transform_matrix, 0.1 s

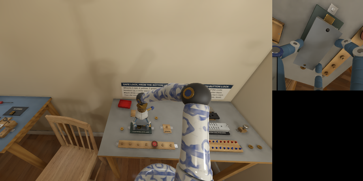R 511 133 89, 1 -1 -100, -100 0 -1, 76, tips 0 -43 147, 40 26 147, -40 27 147. Base. Camera 25 154 806, 77 3 -64, 4 -100 0
matrix: 0.003 -1.000 0.007 0.511 -1.000 -0.003 -0.007 0.133 0.007 -0.007 -1.000 0.089; gripper: 0.076; thumb: 0.000 -0.043 0.147; index: 0.040 0.026 0.147; middle: -0.040 0.027 0.147
base: 0.000 0.000 0.000

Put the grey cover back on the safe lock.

matrix: 0.003 -1.000 0.007 0.511 -1.000 -0.003 -0.007 0.133 0.007 -0.007 -1.000 0.085; gripper: 0.061; thumb: 0.000 -0.029 0.145; index: 0.036 0.019 0.146; middle: -0.037 0.019 0.146
